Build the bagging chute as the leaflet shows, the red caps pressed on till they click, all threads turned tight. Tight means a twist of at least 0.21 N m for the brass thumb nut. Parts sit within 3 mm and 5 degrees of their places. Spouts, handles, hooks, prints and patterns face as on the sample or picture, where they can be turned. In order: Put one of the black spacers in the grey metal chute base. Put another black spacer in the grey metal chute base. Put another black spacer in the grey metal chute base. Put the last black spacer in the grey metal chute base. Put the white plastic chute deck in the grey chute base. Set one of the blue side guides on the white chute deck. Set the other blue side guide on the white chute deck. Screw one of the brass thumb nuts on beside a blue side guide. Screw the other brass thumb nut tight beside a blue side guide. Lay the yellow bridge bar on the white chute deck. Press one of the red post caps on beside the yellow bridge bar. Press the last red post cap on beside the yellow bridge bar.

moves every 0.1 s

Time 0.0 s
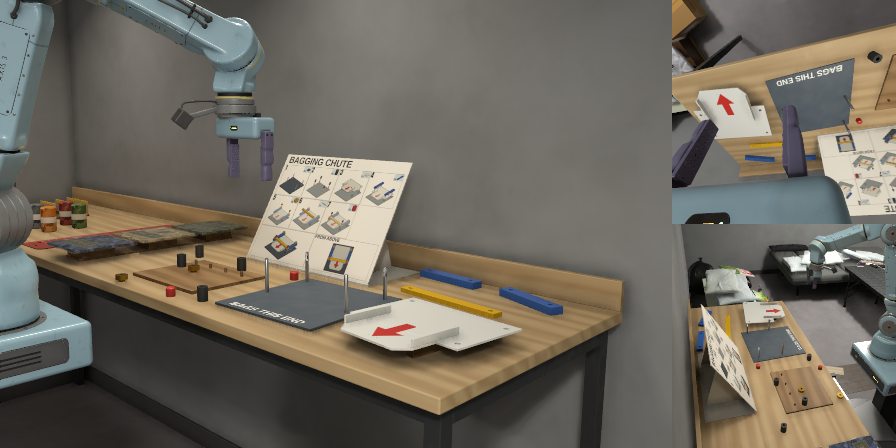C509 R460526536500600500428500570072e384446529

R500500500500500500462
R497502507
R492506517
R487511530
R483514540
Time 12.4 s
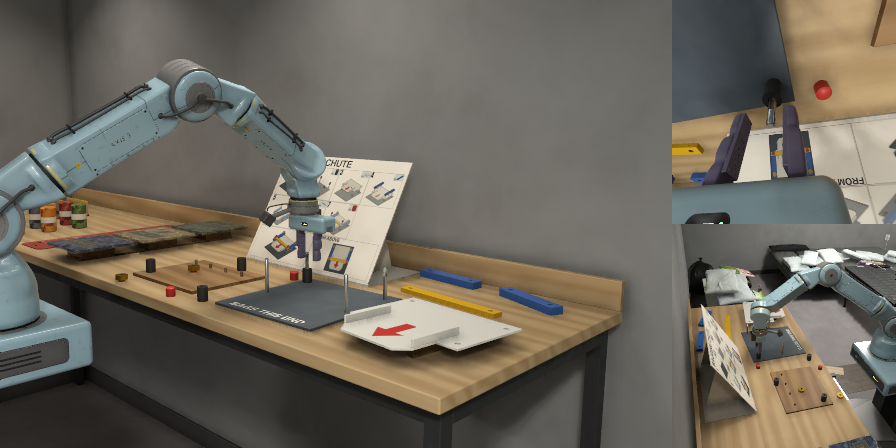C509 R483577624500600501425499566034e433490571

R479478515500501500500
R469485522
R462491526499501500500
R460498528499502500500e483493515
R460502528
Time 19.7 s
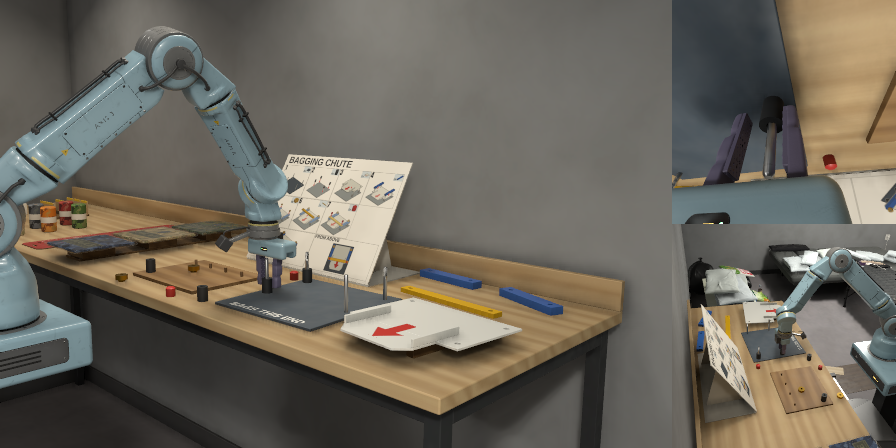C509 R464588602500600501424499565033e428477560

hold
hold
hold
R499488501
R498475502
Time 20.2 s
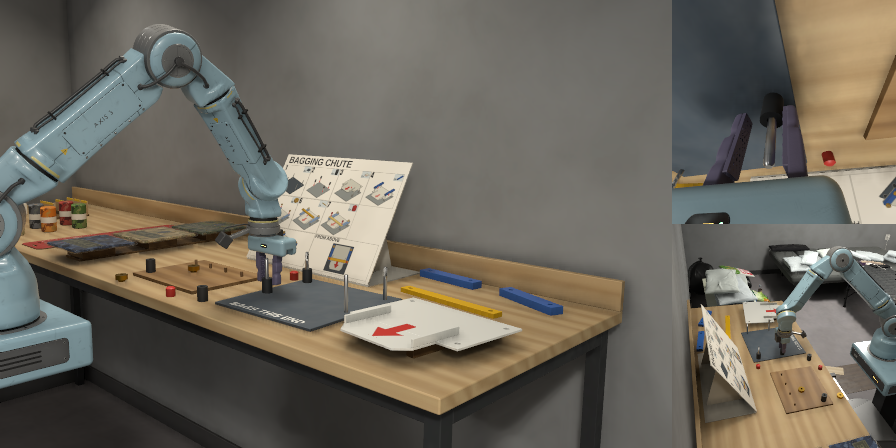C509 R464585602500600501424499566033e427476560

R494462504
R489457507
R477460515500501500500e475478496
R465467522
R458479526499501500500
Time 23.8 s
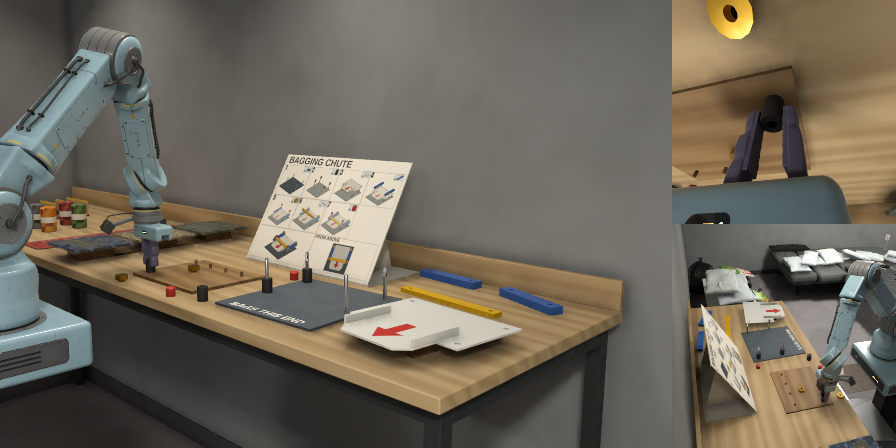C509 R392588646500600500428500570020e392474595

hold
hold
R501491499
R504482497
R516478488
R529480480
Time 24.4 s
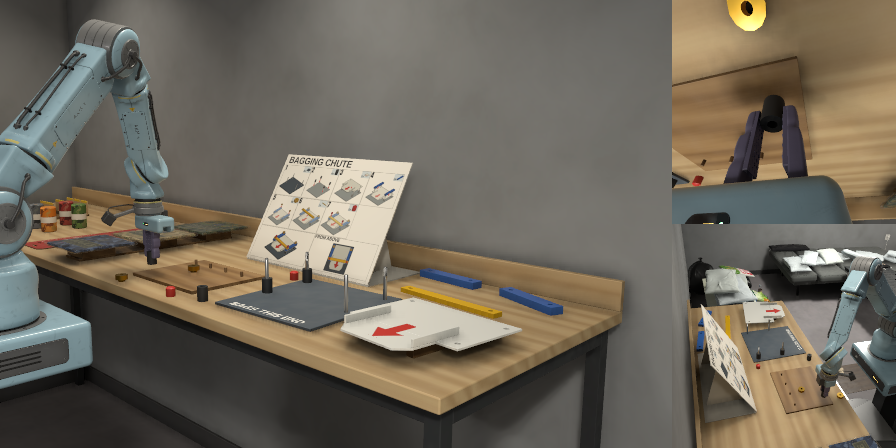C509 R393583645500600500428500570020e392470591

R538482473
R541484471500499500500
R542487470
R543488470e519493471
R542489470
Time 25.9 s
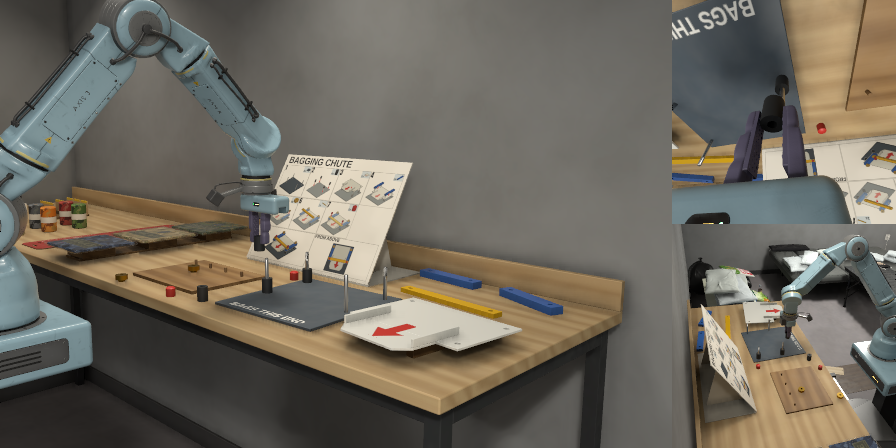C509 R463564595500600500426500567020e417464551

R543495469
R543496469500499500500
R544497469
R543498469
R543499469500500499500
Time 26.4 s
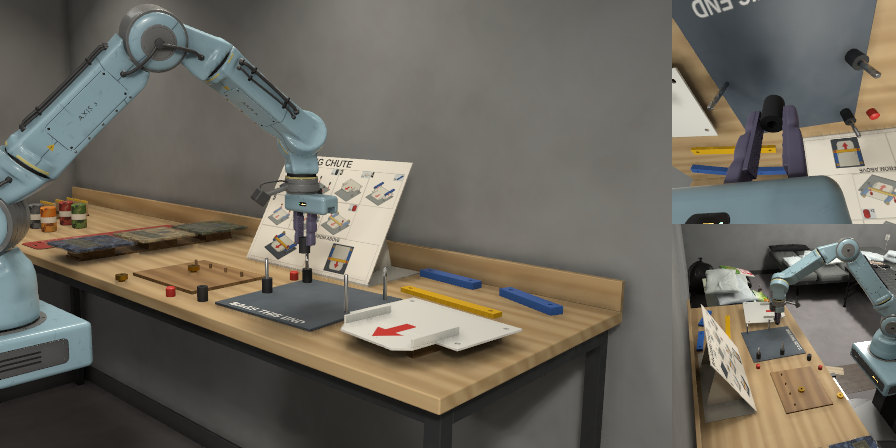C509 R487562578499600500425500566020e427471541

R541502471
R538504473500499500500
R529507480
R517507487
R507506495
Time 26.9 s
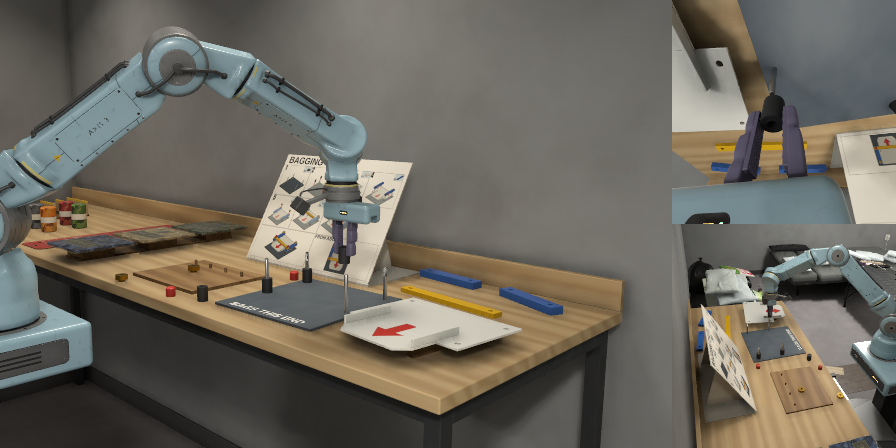C509 R504565566500600500424500565020e436480537

hold
R500502501
hold
hold
hold
R500503500
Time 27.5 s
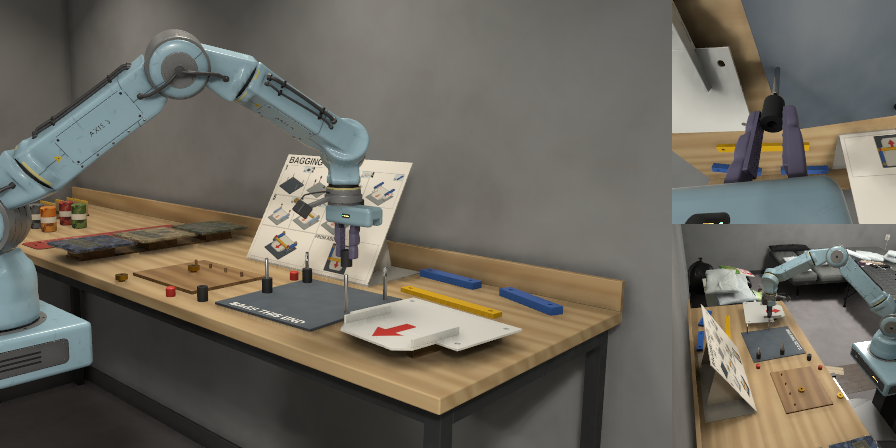C509 R505566566500600500424500565020e437481537

R500506500
R500508500501500500500
R500509500
R500511500
R500513500
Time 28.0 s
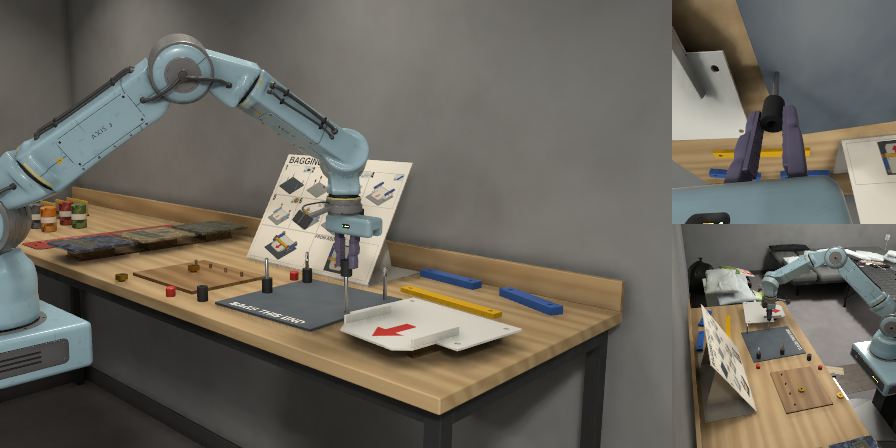C509 R505571566500600501424499565020e438483536

R500517500
R500522500
R500525500e508511498
R500525500e509512498
R500522500e507510499
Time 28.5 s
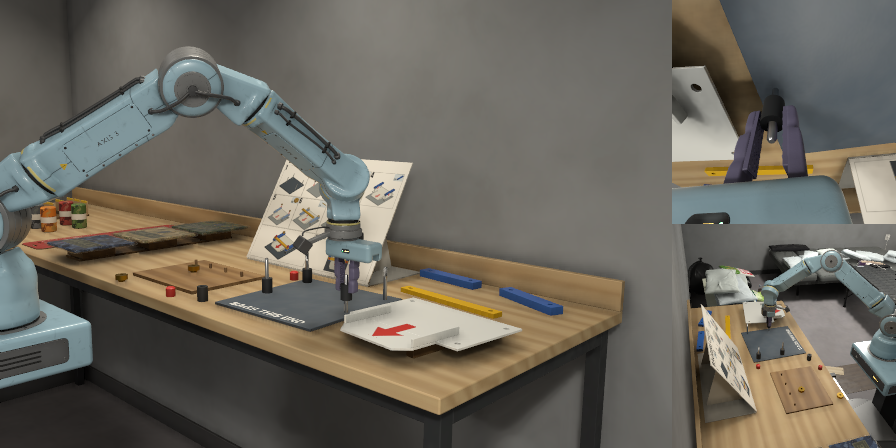C509 R505583566500600501424499565020e442488536

R499519500
R500512500
R500507500
R500504500
hold
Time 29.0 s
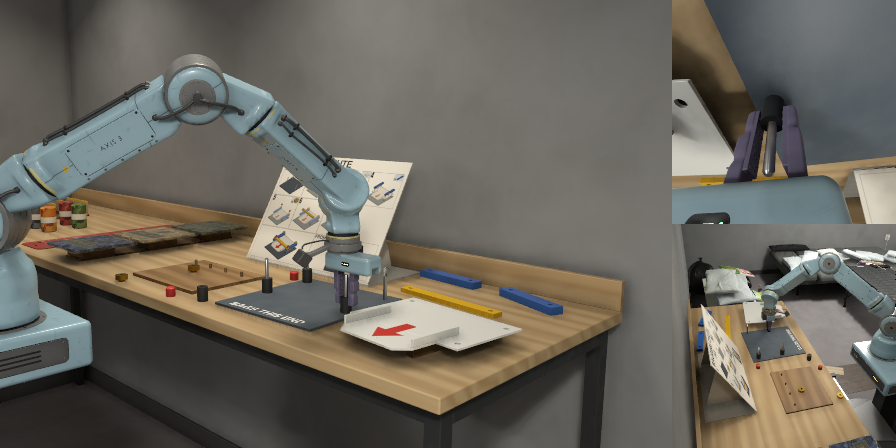C509 R505588566500600501424499565020e444491536

hold
R500501500500500500514
hold
hold
hold
hold
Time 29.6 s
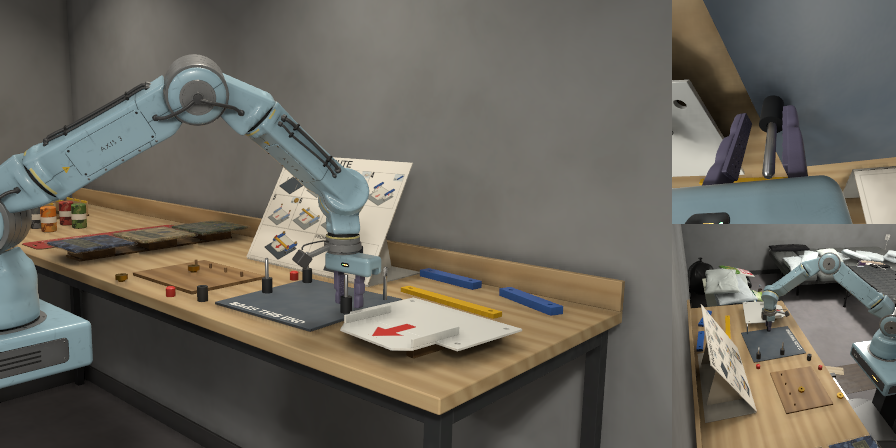C509 R505588566500600501424499565034e444491536

hold
hold
hold
R499490501
R498478502
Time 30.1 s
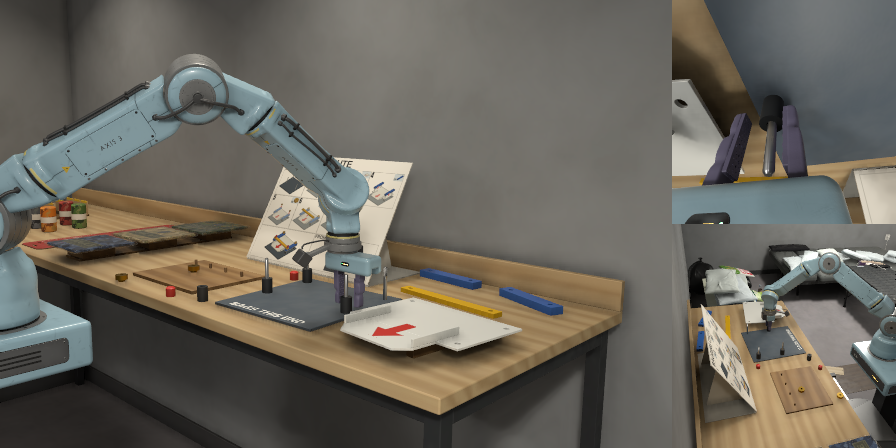C509 R504586566500600501424499565034e444490536

R495467503
R491460506
R483459511
R475464516
R467473521
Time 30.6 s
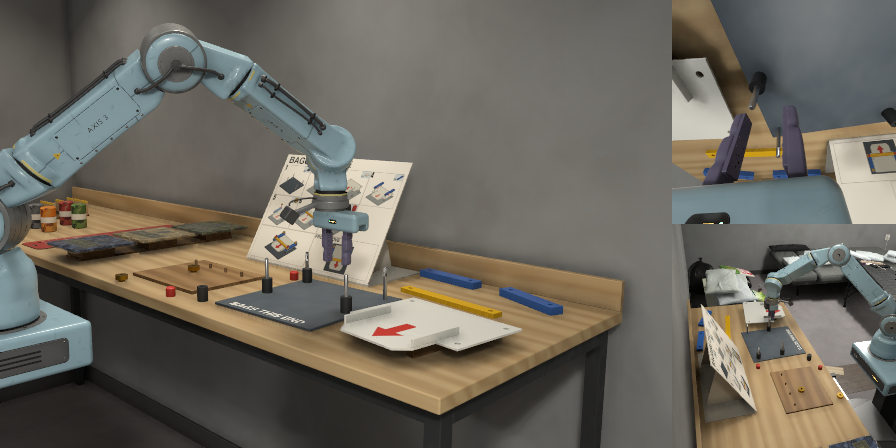C509 R497567571500600501424500565034e434477538

R464483523
R464495523
R468506520
R478513514
R489515508e503504502
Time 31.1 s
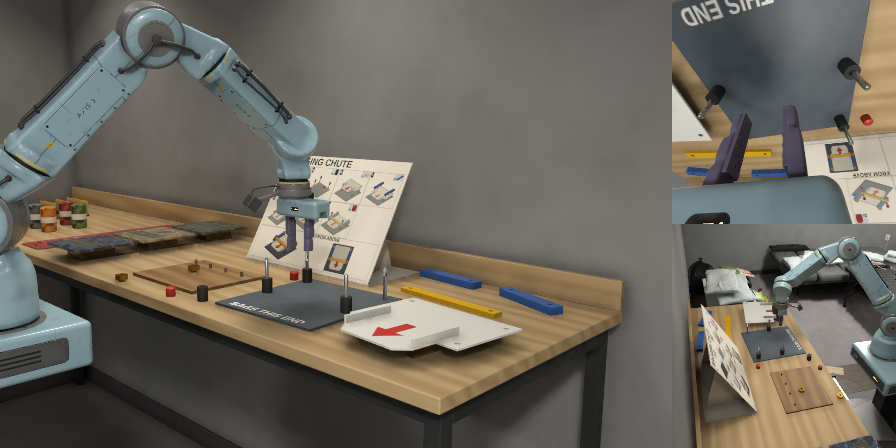C509 R480565582500600501424500565034e425469543

R497510502
R500504500
hold
hold
hold
B500495500
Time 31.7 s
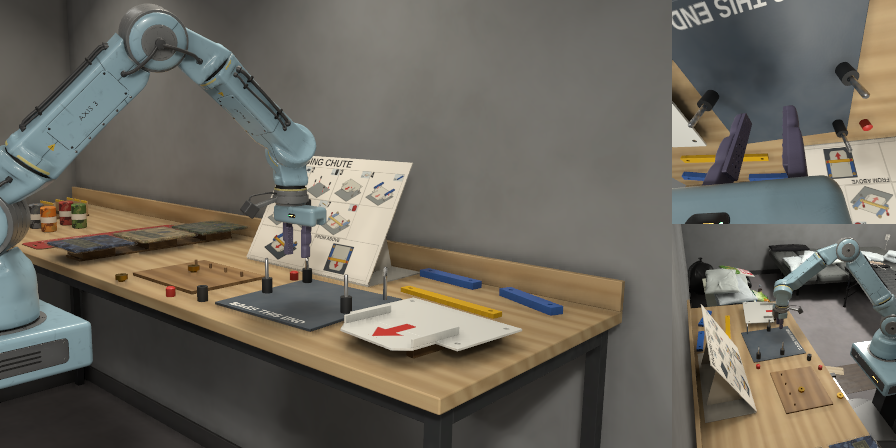C509 R479568582500600501424500565034e426470543

B500485500
B500474500
B500464500
B500456500
B500448500
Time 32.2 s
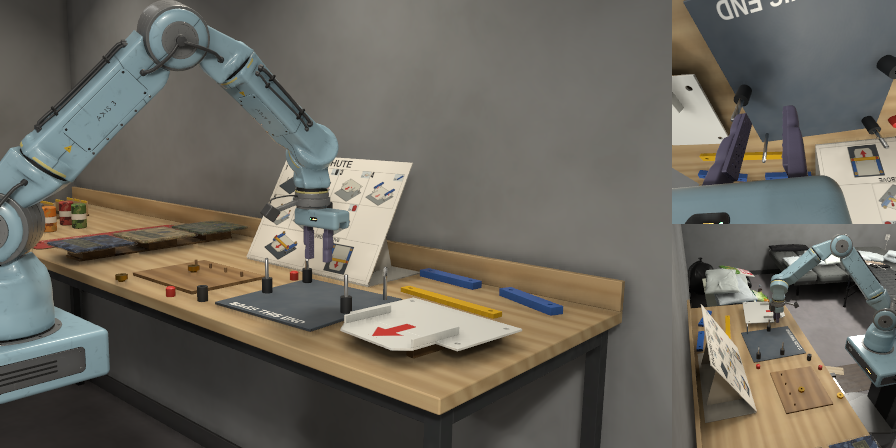C509 R492568570500600501424500565034e437470532

B500442500
B500438500
B500435500
B500435500
B500436500
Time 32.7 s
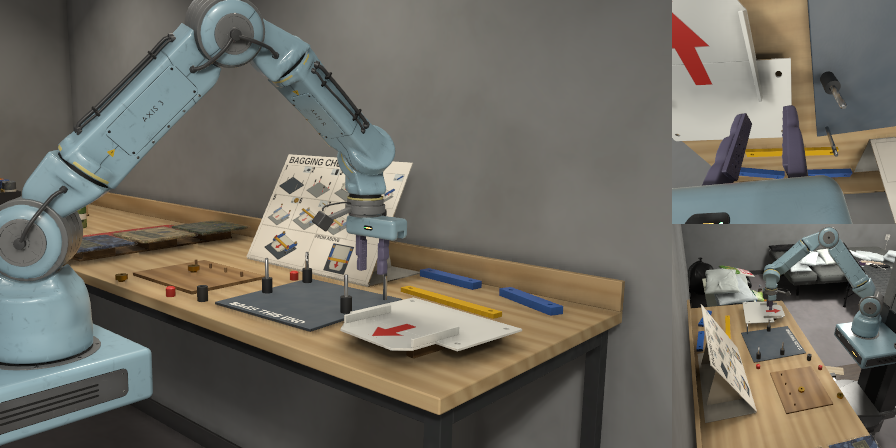C509 R516568546500600501424500565034e461470509

B500438500
B500443500
B500449500
B500456500
B500464500
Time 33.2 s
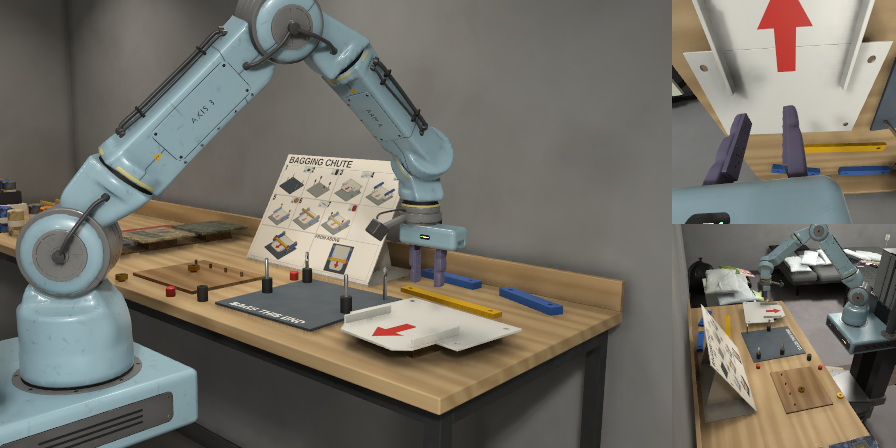C509 R537568526500600501424499565034e482470488

B500474500
B500484500
hold
hold
hold
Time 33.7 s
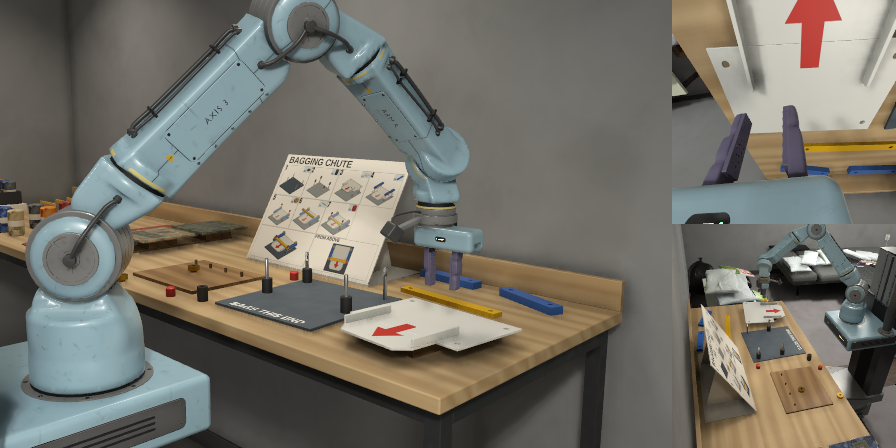C509 R541568522500600501424500565034e488470483

hold
hold
hold
R495493503
R488488508
R475488516500499500500
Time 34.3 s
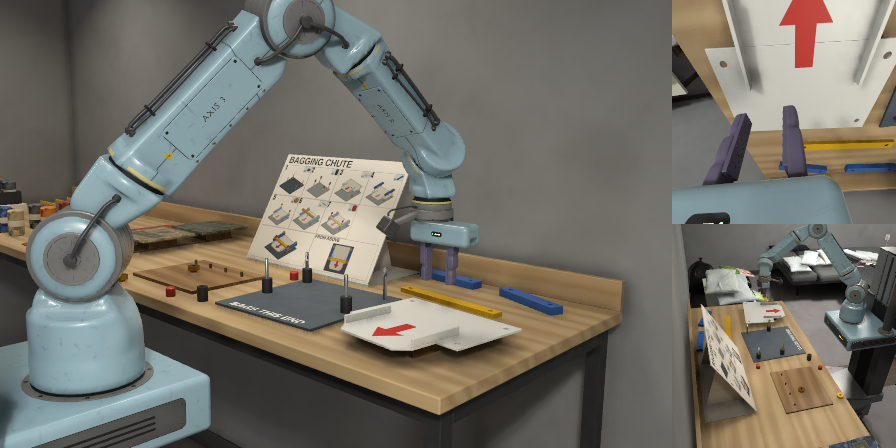C509 R538565524500600501424500565034e485468483

R464492524500498500500
R457496528500498500500
R455499528500498500500
R456501528500497500500
R455502529500497500500
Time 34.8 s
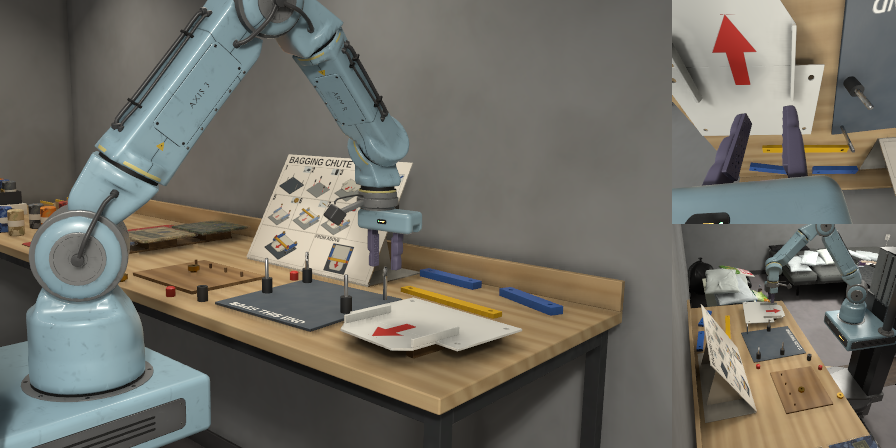C509 R516564538500600501422500562034e474461490

R455503529500498500500
R454504529500498501500
R456504528500497501500e488498516
R456505528500497500500e488499517
R455506529500497500500
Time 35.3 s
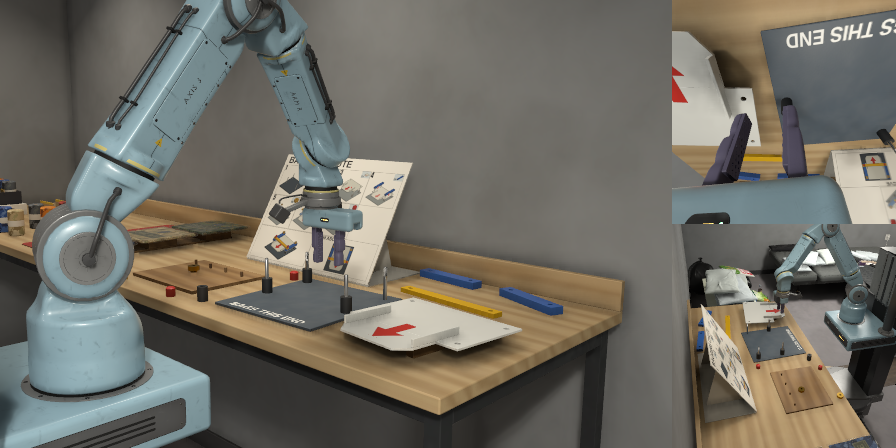C509 R492566553500600501419500558034e466459500

R454507529
R456507529500498500500
R456508528500497500500
R457508527500497500500
R456508528500497500500
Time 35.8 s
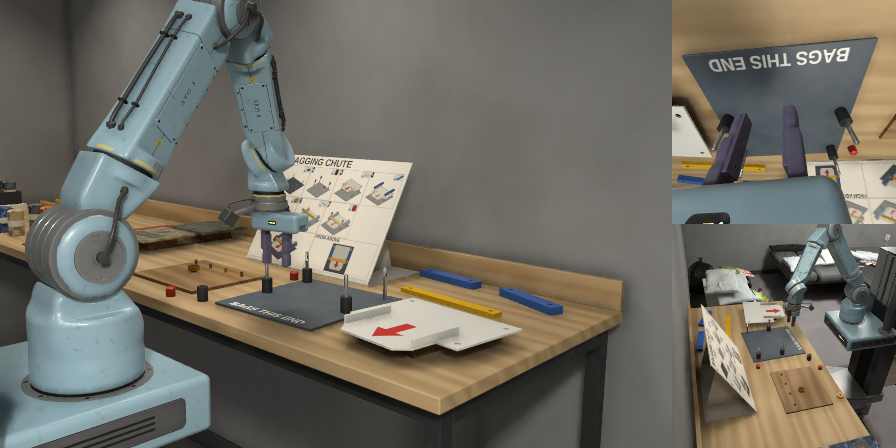C509 R468570568500600500416500555034e458461513

R455509529
R455511529500498500500
R457511528500497500500e487512527
R457513527
R459515526500498500500
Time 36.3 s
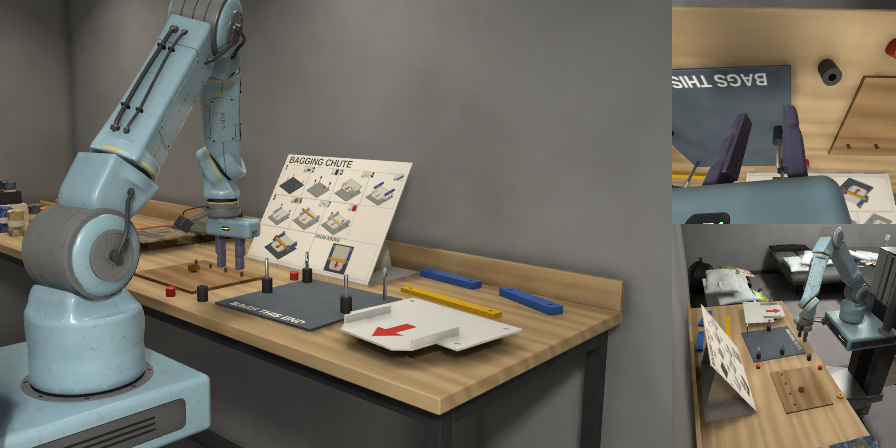C509 R444576584500600500414500551034e450466528

R463516524500498500500
R474515517
R485514510
R493508504
hold
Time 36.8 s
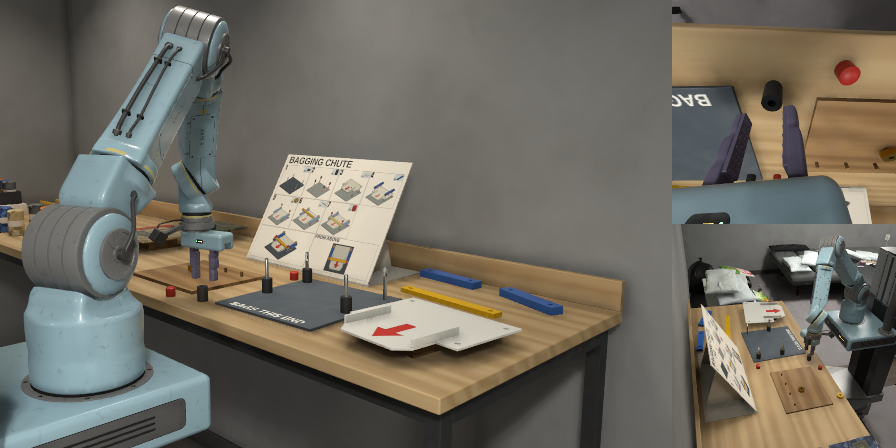C509 R432583592500600500413500549034e444472538

R500500500
hold
R500500500500499500500
hold
R500504499
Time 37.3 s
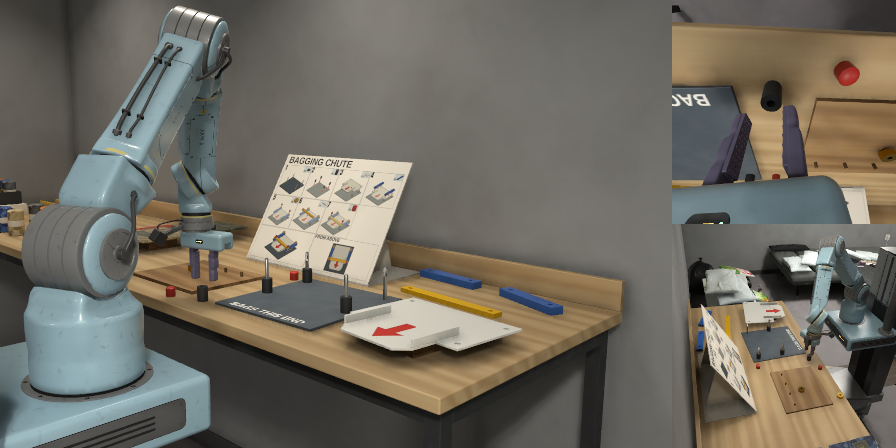C509 R432583592500600500413500549034e444472538

R500512499
R500516499
R501515499
R501511499
R500505499
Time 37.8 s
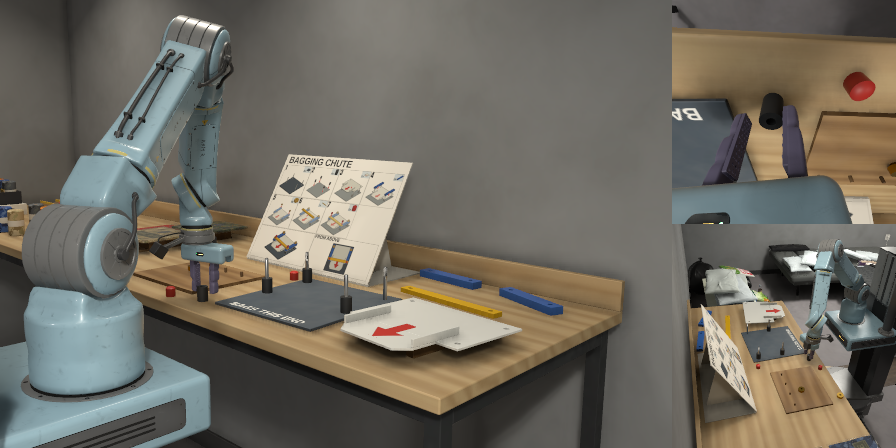C509 R432589591500600500413500549034e444476541

hold
hold
hold
R500500500500500501466
hold
hold
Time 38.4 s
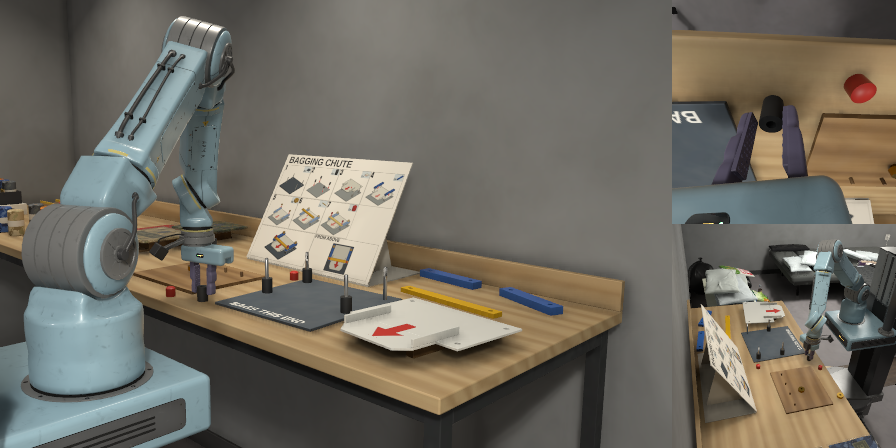C509 R432590591500600500413500549028e444476541

hold
hold
hold
hold
hold
R502490500
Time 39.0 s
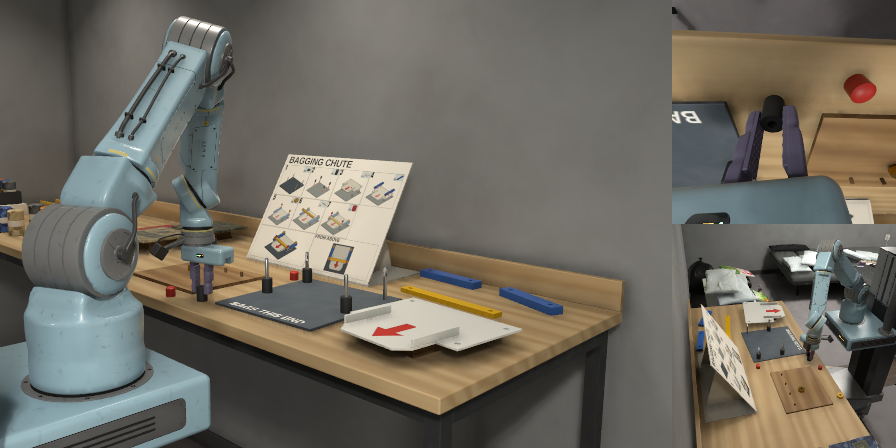C509 R432590591500600500413500549020e444476541

R506480500
R520475499500499500500
R535476499
R545477499
R549480498
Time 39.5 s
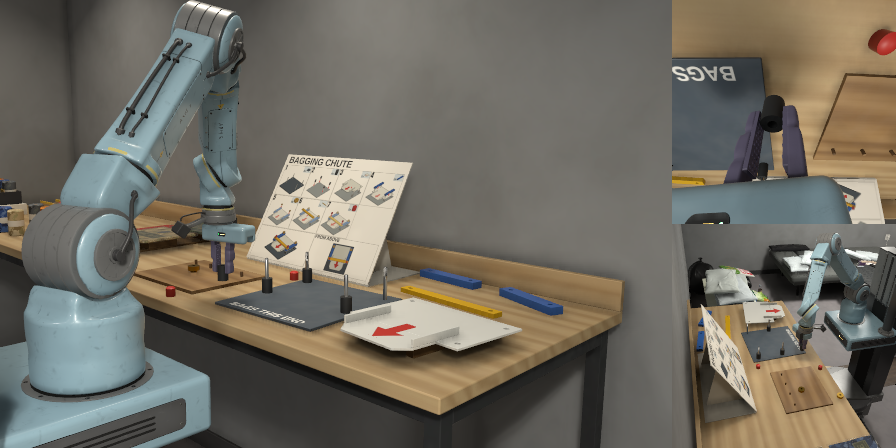C509 R445578591500600500412500548020e451471533

R552483498500499500500
R553484498
R552486498500499499500
R552487498500499499500e524504488
R553488498500499500500
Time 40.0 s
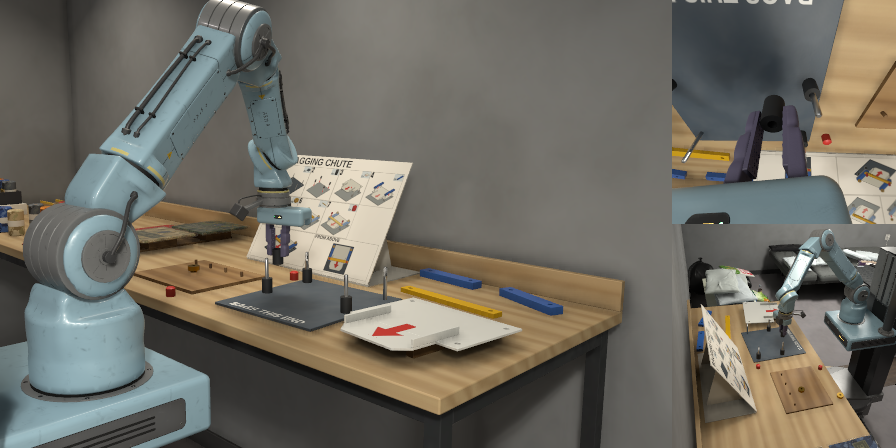C509 R470570590500600500411500546020e463471525

R554489498
R552491499500499500500
R553492498
R554493498
R553495498500499500500
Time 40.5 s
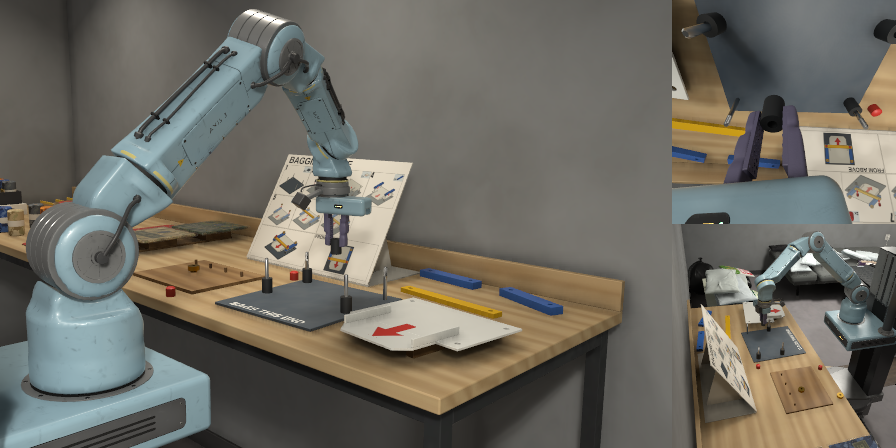C509 R502564589500600500411500545020e476477521

R552498498
R547502498
R535506499
R521509500
R509507500
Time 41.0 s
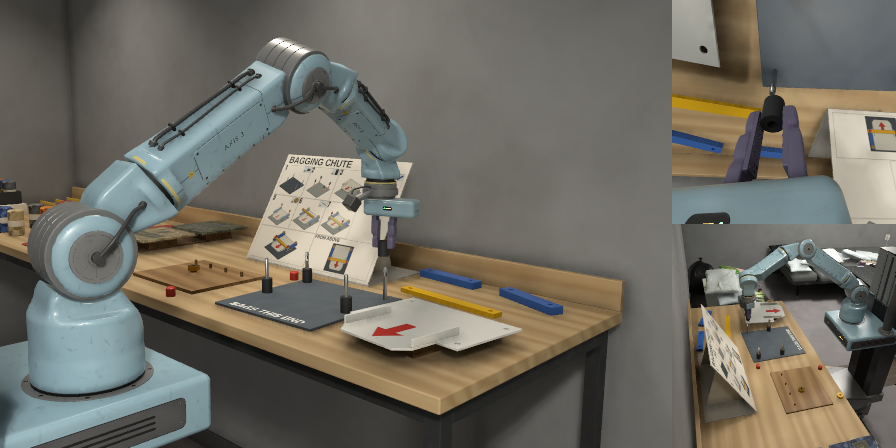C509 R523566588499600500410499544020e485487523

R503503499
R500501500
hold
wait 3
R499503500
R499507499
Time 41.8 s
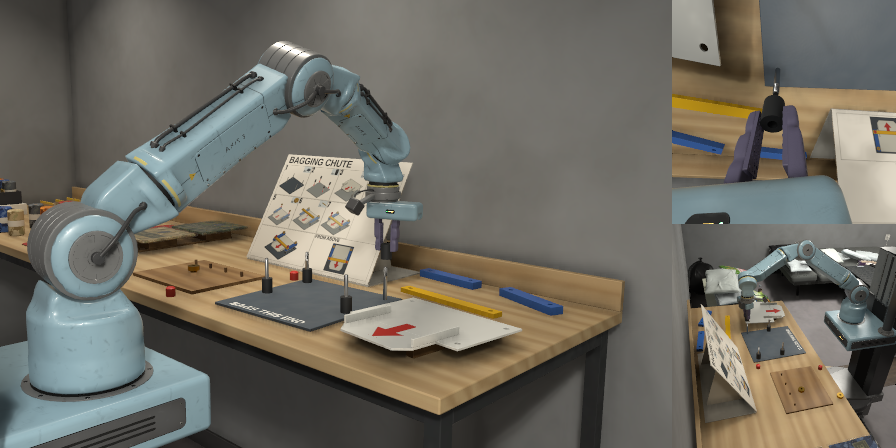C509 R524567588500600500410500544020e485487523

R499509499
R499510500
R500510500501500500500
R500512500
R500516500
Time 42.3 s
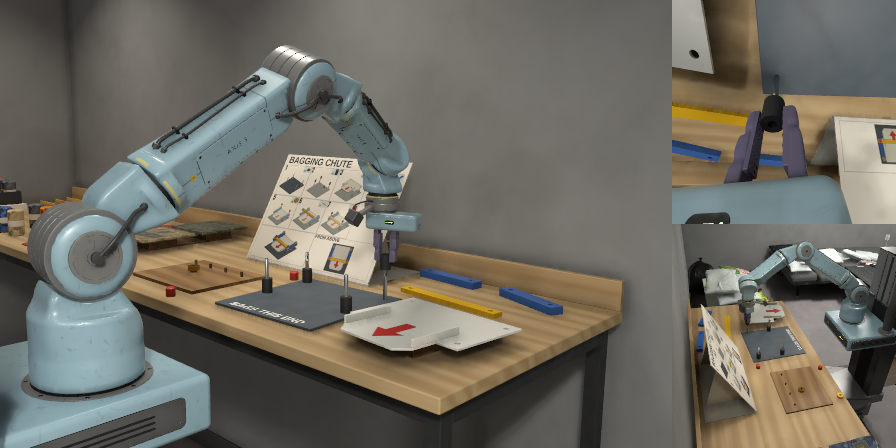C509 R524573588499600501410499544020e487489523

R500521500
R500523500
R500523500
R500520500
R500517500e506510501
